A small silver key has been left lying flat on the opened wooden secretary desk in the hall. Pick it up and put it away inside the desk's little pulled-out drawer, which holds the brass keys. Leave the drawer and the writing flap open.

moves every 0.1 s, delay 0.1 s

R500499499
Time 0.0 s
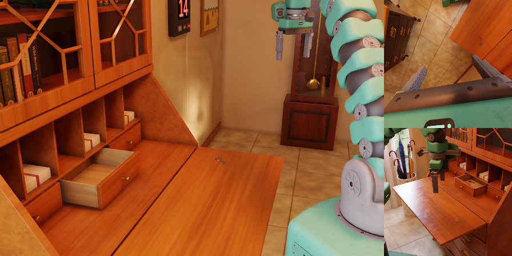C520 R583564588500600500411500454110e588500528

R497503499
R492508498500500500492
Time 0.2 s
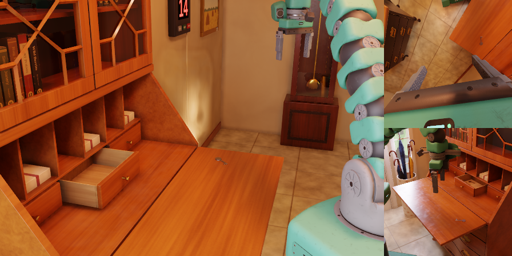C520 R583565588500600500411500454110e588500528

R483518496500499500500
R473529493500498500486
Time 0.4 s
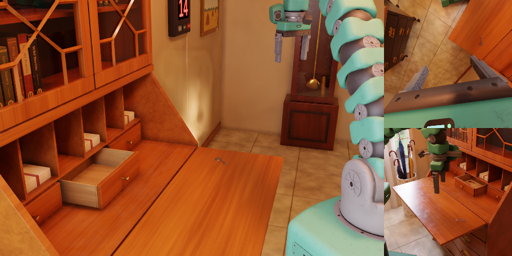C520 R580569588500600500411500454102e586500527

R466538490500498500500
R462541490501498500482
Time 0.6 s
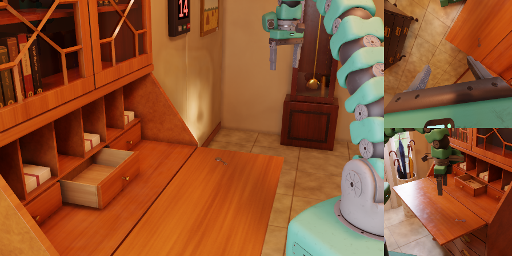C520 R572578586500600499412500452088e582502527

R461542490
R460543490501498500484
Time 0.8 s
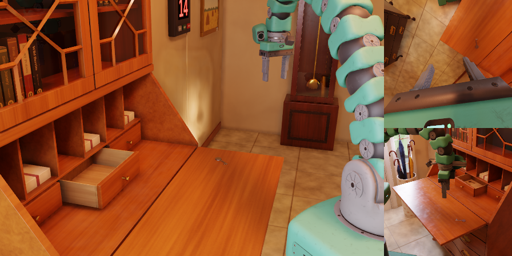C520 R564587583501600500413500451070e576505526

R461543491500498501500
R461544490500498501491
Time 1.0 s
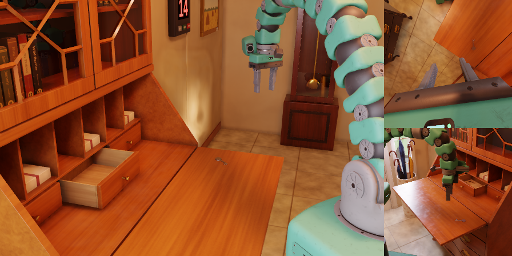C520 R555597581501600499413500450054e570509527

R462545491501498501500
R462545490
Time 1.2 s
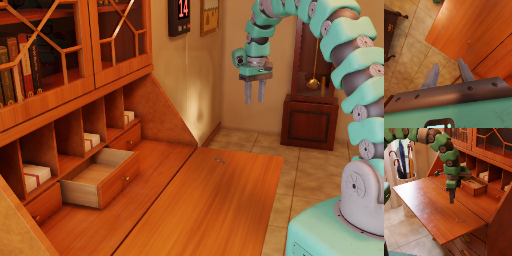C520 R547607579500600500414500449045e564514528

R463548491500498500500
R465548492500498500500
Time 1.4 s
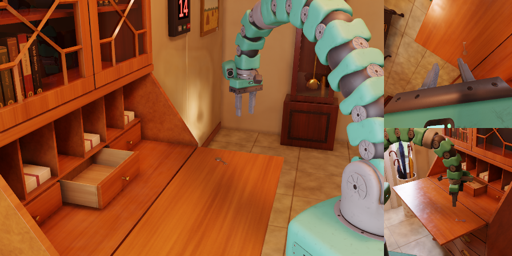C520 R539617577501600499415500448045e558520529

R467549493501498501500
R470549493501498501500
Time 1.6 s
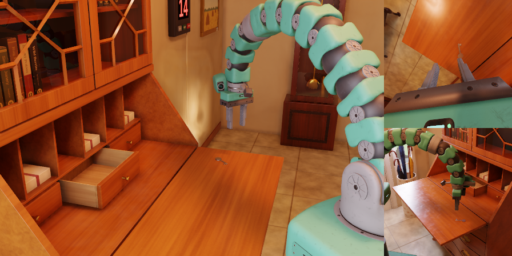C520 R532628576501600499416500447045e552527530

R477548495501498501500
R486544496
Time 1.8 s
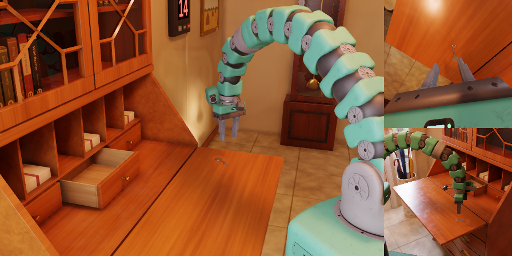C520 R527639574501600499416500445045e547535532

R494530498
R498517499
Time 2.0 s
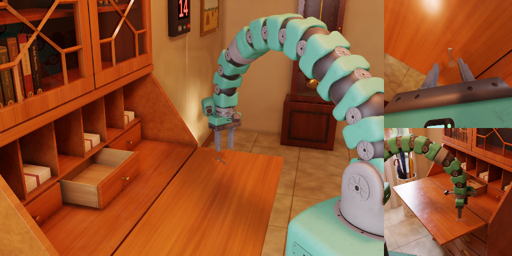C520 R525647574501600500416500445045e545540533

R500505500
R500501500
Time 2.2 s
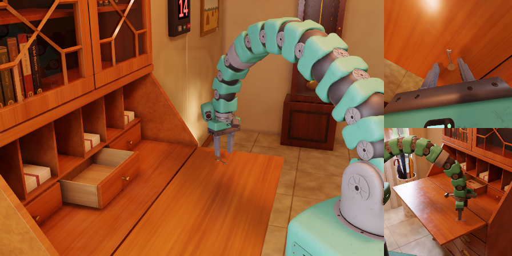C520 R525648574500600500416500445045e545541534

hold
hold
